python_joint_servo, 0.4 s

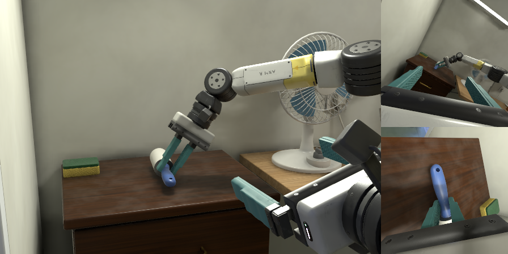R joints 27 85 62 38 133 -53 -134, 897 -178 30, 40 42 -82, 63 53 57, 24. L joints 51 31 -5 137 80 84 24, 469 252 232, 71 -70 -7, -65 -69 32, 110. Camera 342 728 396, 46 -86 -23, -88 -47 0
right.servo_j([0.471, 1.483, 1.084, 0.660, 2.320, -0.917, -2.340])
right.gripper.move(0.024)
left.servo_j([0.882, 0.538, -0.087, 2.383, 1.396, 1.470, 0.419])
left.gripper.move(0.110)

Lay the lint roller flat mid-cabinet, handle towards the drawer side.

right.servo_j([0.467, 1.485, 1.082, 0.655, 2.319, -0.919, -2.339])
right.gripper.move(0.036)
